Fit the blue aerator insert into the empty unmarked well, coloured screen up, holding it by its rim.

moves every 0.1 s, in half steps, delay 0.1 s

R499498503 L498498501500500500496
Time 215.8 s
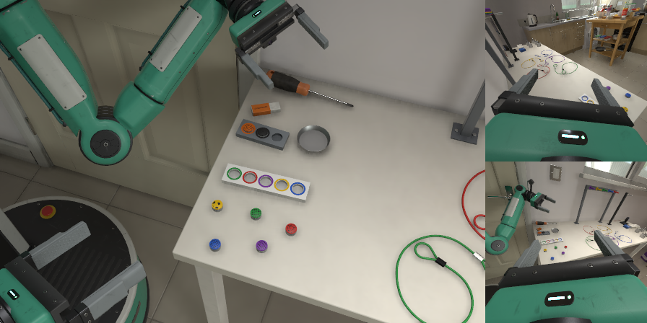C555 R459642321568516571572466439110e364706280 L522666417558518420419526447110e428706413

L492502494501500502500e491508505
L483508481505500507489e478518516
L468518463511498513500e458534532
L453526444515498518490e444544545
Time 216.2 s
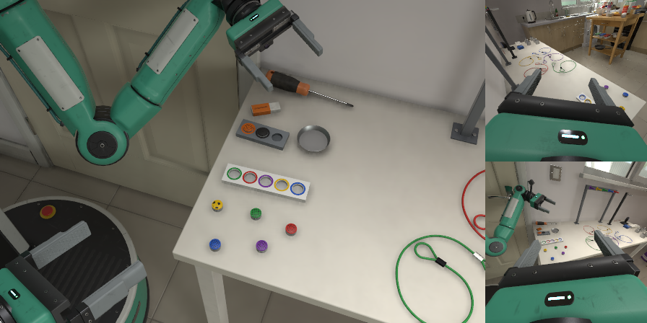C555 R459642321568516571572466439110e365706280 L518668412557524422418524448098e423709416

L440534432518496521500e438546558
L434536426519498523491e444540564
R498498501 L432538422519498525500e454528544
L433540424519498525490e461512503
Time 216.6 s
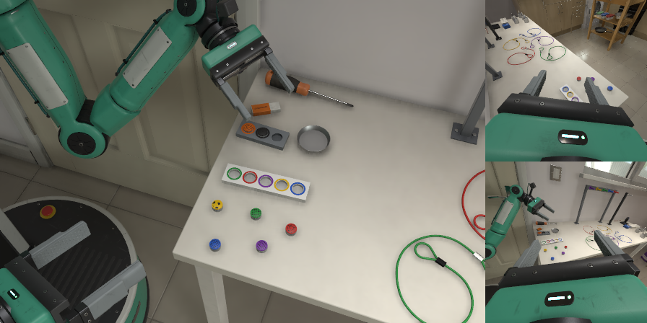C555 R459642321568516571572466439110e364706280 L505675397554544428416518448079e411717427

L435542423519498525500e470510500
L435544423519498525490e476508504
L438546426519498525500e481506500
L439550428519498525496e489504506
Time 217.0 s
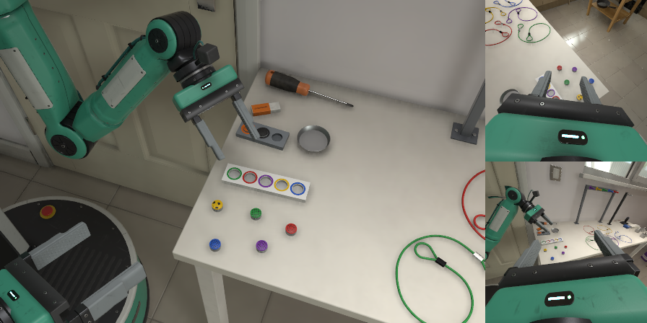C555 R459642321568516571572466439110e365706280 L492685381546563437415510449059e405719427

L441556428519498525500e491502499
L446560430521496524500e494500494
L455558437519498523500e496496489
L465552449515498520500e504498494
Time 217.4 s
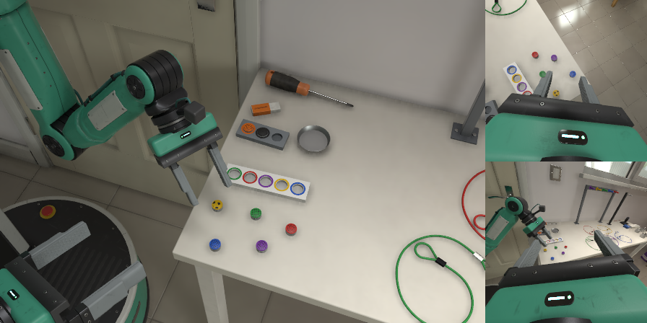C555 R459642321568516571572466439110e365706280 L481697366535578449415504447055e403719426

L477542464510498516500e504498494
L486528479508500510500
L492514490504500505500
hold
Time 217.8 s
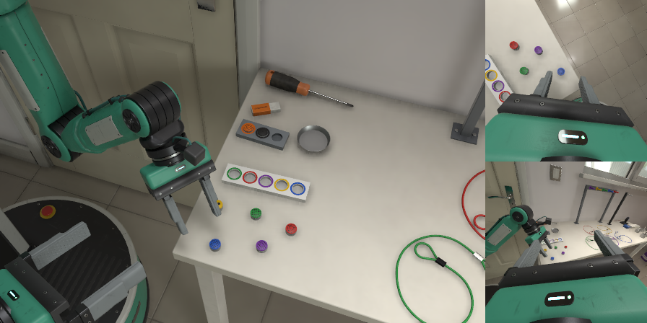C555 R459642321568516571572466439110e365706280 L478704360529584454415500447055e403719425

hold
L499498503
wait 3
L499496504
hold
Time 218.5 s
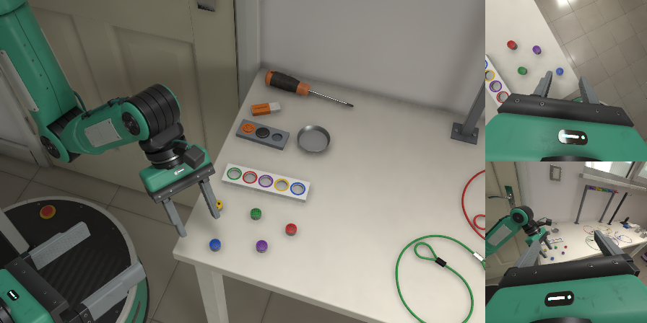C555 R459642321568516571572466439110e365706280 L478704360529584454415500447055e403719425

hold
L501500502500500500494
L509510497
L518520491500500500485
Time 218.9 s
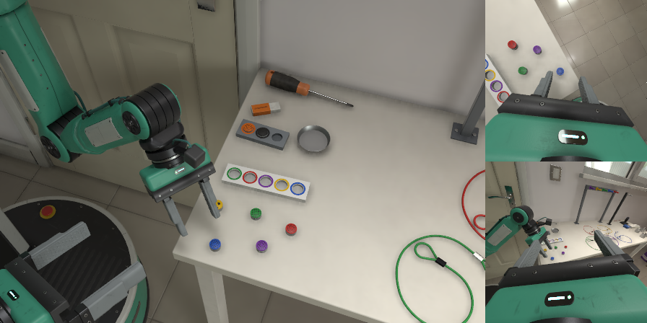C555 R459642321568516571572466439110e365706280 L478705360529584454415500447049e403719425

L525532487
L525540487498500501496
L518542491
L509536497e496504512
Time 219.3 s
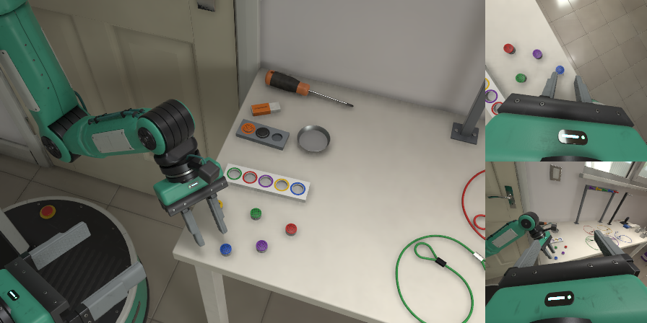C555 R459642321568516571572466439110e365706280 L483713357529584454415499447035e403719425

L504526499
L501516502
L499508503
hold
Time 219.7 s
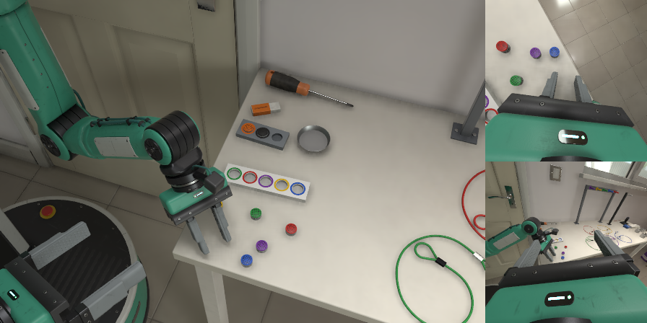C555 R459642321568516571572466439110e365706280 L484717357529584454415500447035e402720427

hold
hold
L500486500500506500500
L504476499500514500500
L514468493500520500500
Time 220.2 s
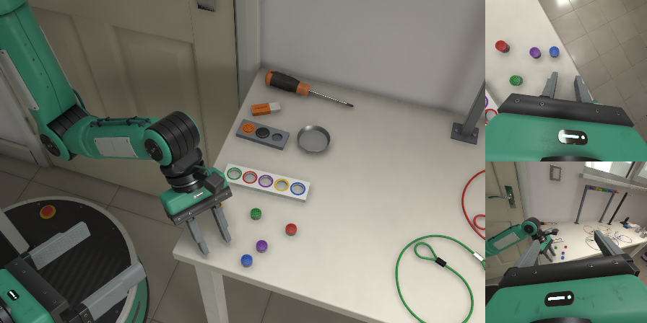C555 R459642321568516571572466439110e365706280 L484716357528584453414500449035e405719427

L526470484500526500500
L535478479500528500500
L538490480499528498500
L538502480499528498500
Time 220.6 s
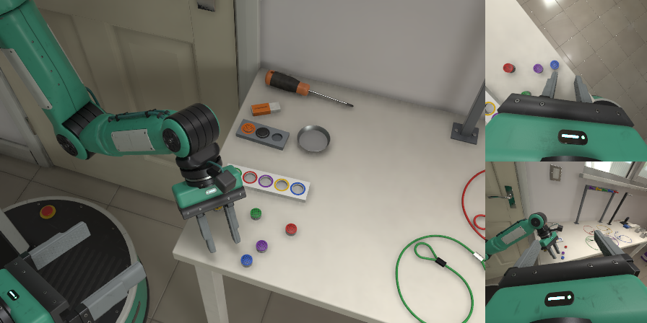C555 R459642321568516571572466439110e365706280 L490711353518584449406500466035e416715425

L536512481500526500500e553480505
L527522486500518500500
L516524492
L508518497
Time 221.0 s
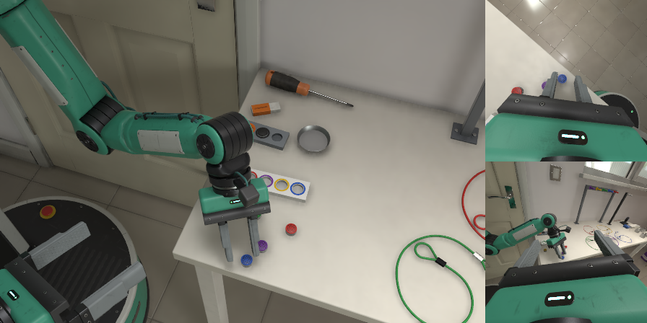C555 R459642321568516571572466439110e365706280 L497715349510584447402500481035e424712425

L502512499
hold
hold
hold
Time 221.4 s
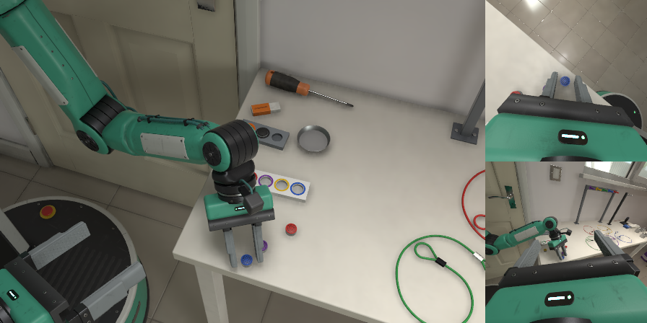C555 R459642321568516571572466439110e364706280 L498717349510584447402500481035e423713426

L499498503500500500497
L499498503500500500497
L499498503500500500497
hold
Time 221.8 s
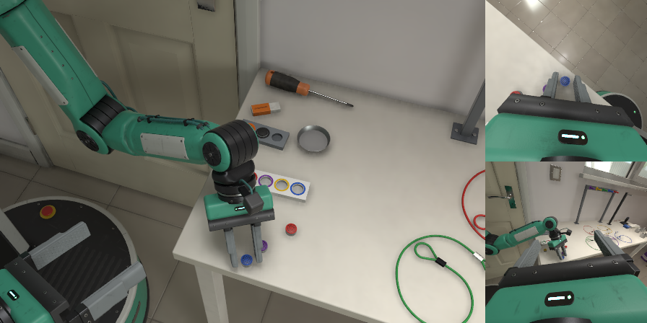C555 R459642321568516571572466439110e364706280 L498717349510584447402500481029e423713426

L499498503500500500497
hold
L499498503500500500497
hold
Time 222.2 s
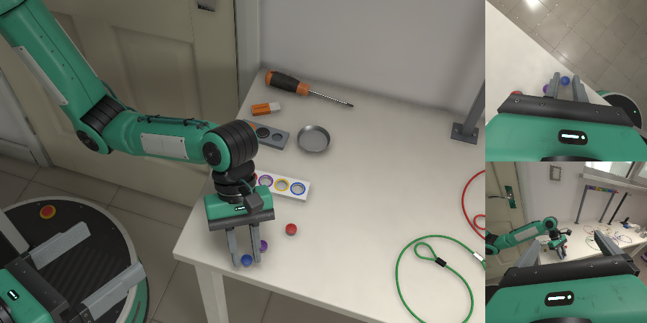C555 R459642321568516571572466439110e364706280 L498717349510584447402500481023e423713426

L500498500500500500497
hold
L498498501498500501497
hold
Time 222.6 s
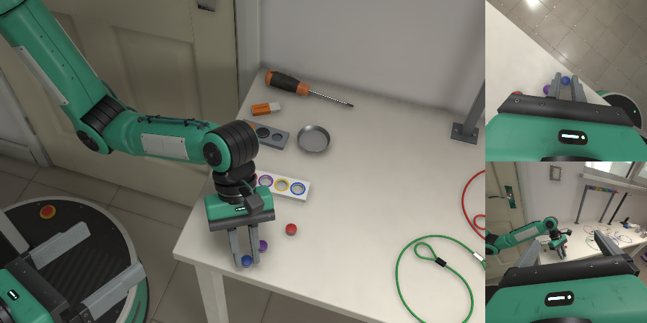C555 R459642321568516571572466439110e365706280 L498717349510584447402500481020e423712425

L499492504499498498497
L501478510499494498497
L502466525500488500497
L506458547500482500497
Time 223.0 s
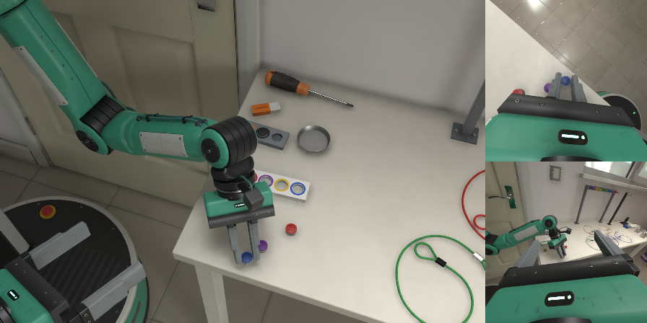C555 R459642321568516571572466439110e365706280 L498713351513584447403500476020e423713425

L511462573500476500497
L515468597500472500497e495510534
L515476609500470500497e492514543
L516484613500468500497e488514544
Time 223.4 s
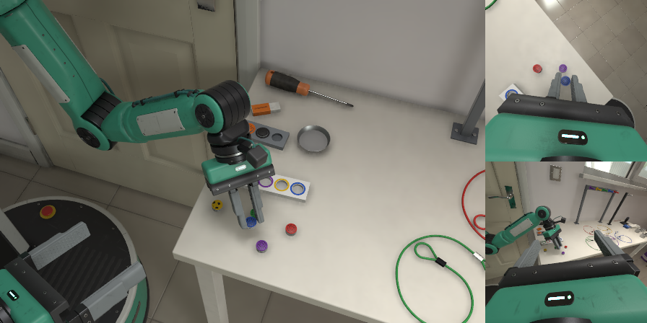C555 R459642321568516571572466439110e364706280 L501707369523584450409500458020e421715432

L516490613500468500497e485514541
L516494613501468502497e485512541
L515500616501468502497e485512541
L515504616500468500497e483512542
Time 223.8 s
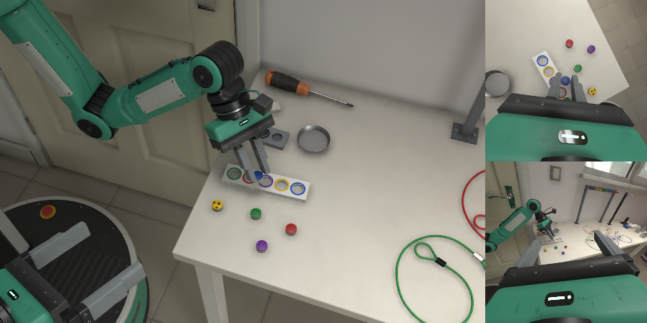C555 R459642321568516571572466439110e364706280 L505705392533584457421499438020e418718440

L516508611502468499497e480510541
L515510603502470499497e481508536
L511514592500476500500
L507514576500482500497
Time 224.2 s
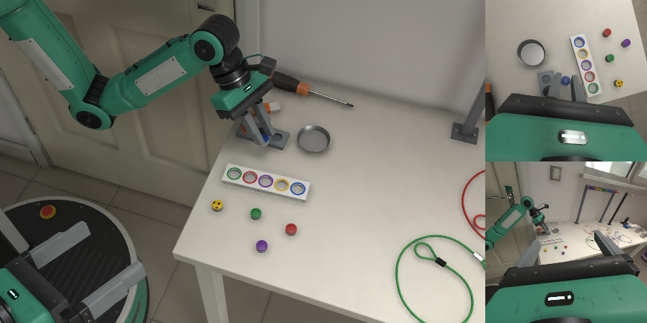C555 R459642321568516571572466439110e364706280 L508708414542584465436500423020e413720448

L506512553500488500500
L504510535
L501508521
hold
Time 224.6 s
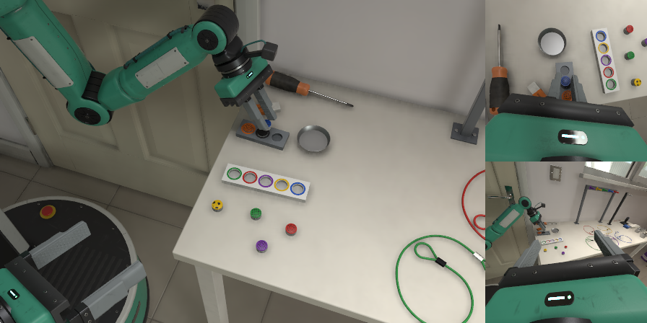C555 R459642321568516571572466439110e365706280 L509710422543584467440499420020e411720451

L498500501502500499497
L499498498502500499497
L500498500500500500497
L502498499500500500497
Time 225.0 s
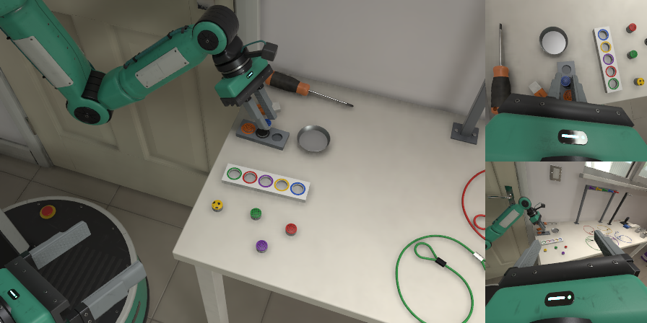C555 R459642321568516571572466439110e365706280 L509711422544584467440500420020e412720451

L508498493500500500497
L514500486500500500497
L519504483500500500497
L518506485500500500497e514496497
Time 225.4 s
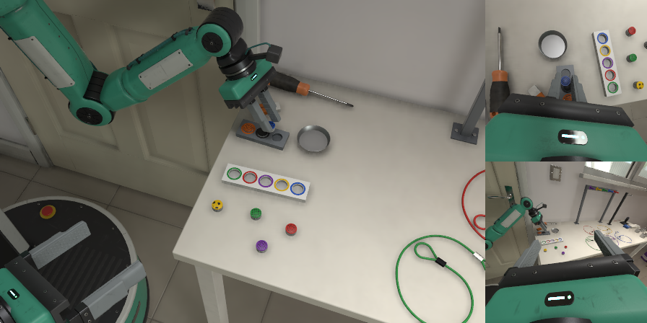C555 R459642321568516571572466439110e365706280 L512711420543584468440500420020e414720449

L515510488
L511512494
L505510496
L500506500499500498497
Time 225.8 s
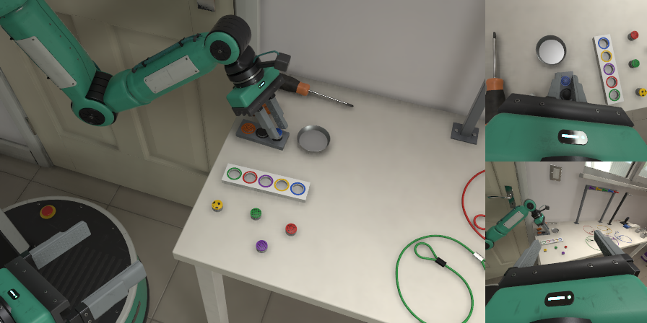C555 R459642321568516571572466439110e365706280 L515714418543584468440500420020e415719449

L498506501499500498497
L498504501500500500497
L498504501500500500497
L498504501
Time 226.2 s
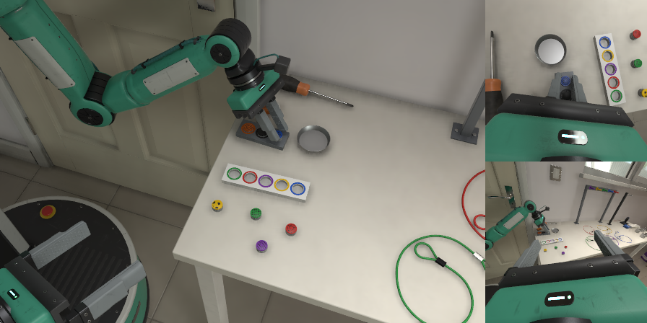C555 R459642321568516571572466439110e365706280 L515715418544584467440500420020e414720449

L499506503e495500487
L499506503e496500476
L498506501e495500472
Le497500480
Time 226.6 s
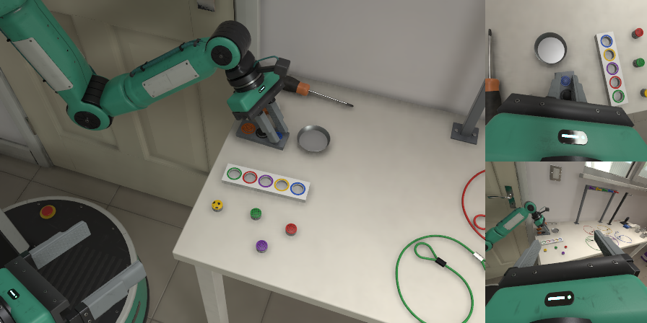C555 R459642321568516571572466439110e364706280 L514716418544584467440500420020e412720446

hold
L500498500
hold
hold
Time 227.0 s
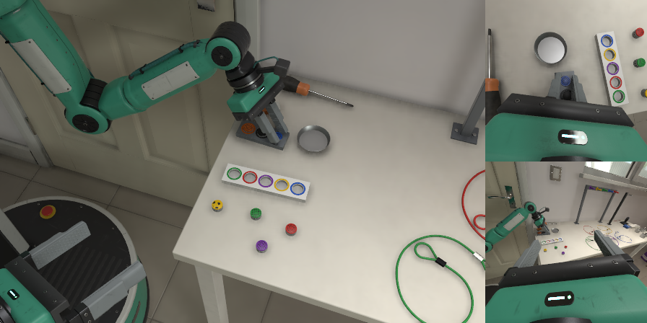C555 R459642321568516571572466439110e364706280 L515716418544584467440500420020e412720444

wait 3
L498498501500500500510
L498498501500500500508
hold
hold
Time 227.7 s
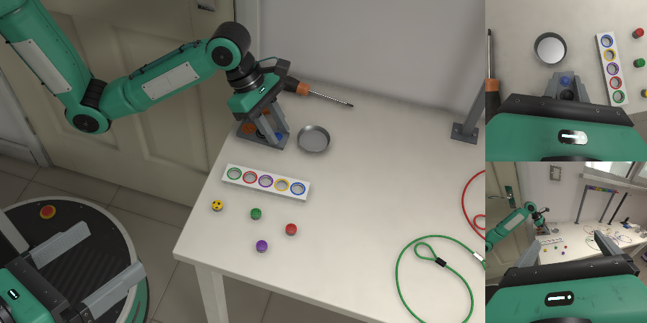C555 R459642321568516571572466439110e364706280 L515716418544584467440500420028e412720444

L499490503
L499474503497500499500
L494452502497500497522
L488428502495500493500
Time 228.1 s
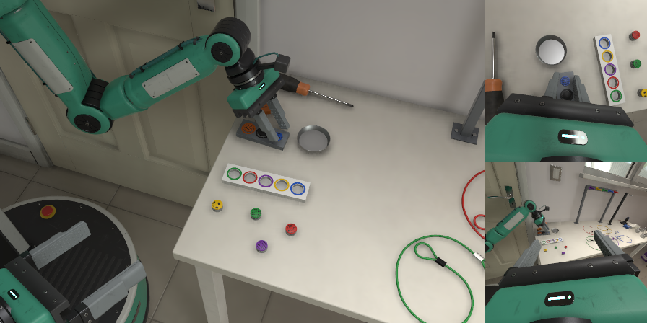C555 R459642321568516571572466439110e364706280 L514711418545583466440500420028e414719444

L480416503495500493540e523492494
L470416506494500494540e522492496
L465428508496500495540e516494497
L464442506496500495540e509496495
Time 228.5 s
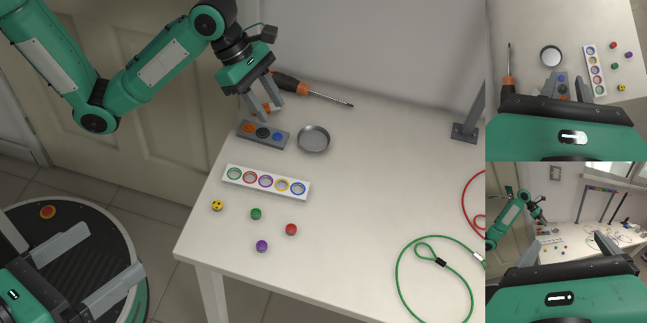C555 R459642321568516571572466439110e364706280 L509695419549579464440500420060e418718442

L470458504497500497520
L478474504497500497500
L489486504
hold
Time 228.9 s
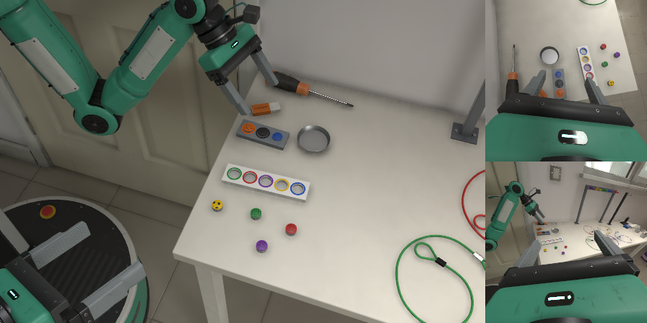C555 R459642321568516571572466439110e364706280 L505689419551577462440500420080e418718442

hold
L498498501
hold
hold
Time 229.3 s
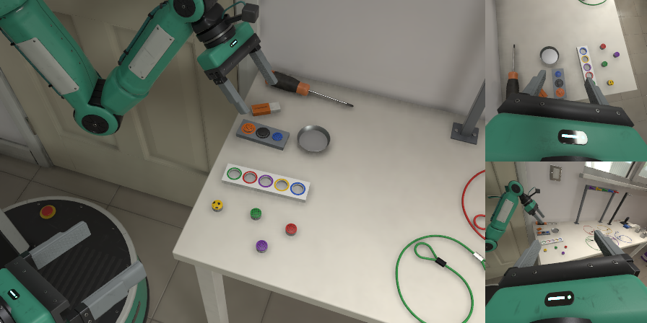C555 R459642321568516571572466439110e364706280 L504688419550578462440500420080e418718442

hold
hold
hold
hold
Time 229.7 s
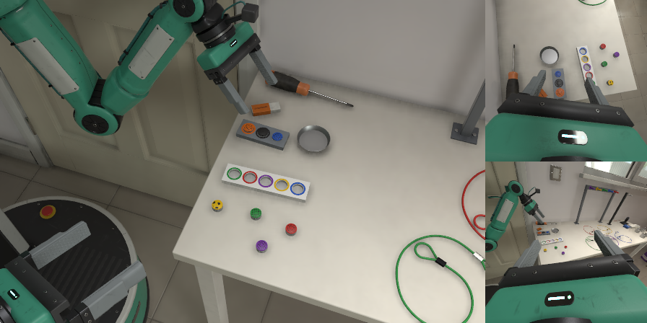C555 R459642321568516571572466439110e364706280 L504688419550578462440500420080e418718442

done
